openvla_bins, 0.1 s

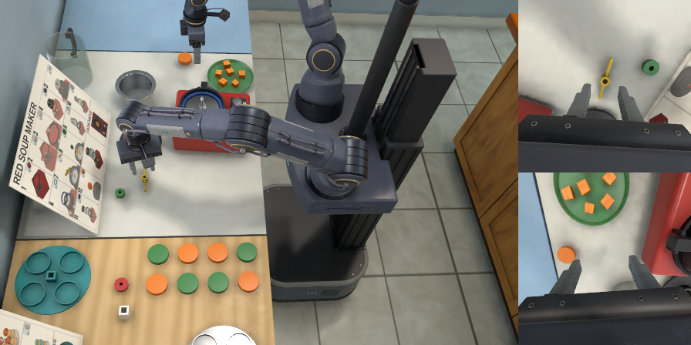R -198 -383 1613, -9 54 83, 15 83 -53, 71. L -330 -13 1462, -8 54 83, -94 23 -24, 41. Base. Camera 2168, 9 -54 -83

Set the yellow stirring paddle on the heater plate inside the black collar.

128 128 128 128 128 128 165 127 132 134 128 128 128 94 128 128 128
